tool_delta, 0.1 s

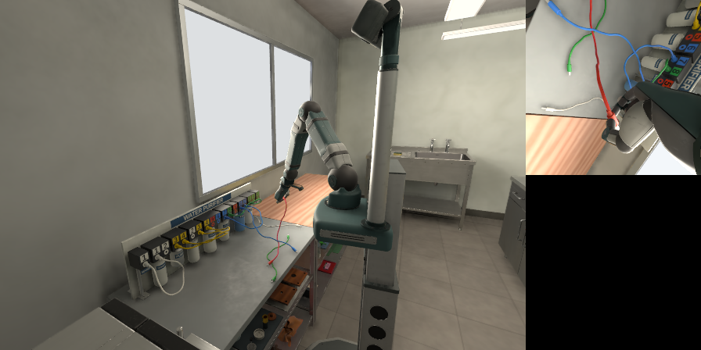R 110 519 1429, 26 56 79, -79 59 -16, 3, tips 18 34 106, 18 58 109, 6 45 62. Base. Camera 768, -1 25 97, 100 4 0

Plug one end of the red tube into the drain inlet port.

R471534470493489486497t503521487i505480485m500500500 B500500500
